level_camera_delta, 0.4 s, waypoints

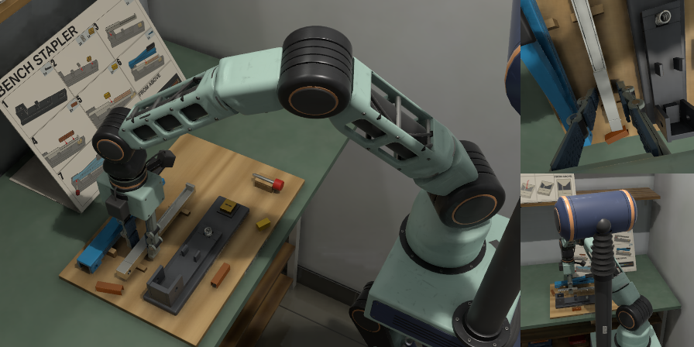R -219 1013 736, 0 100 0, 88 0 -47, 34. Camera 1909, 0 74 67, 100 0 0

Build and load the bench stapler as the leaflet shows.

R500500500500500501466
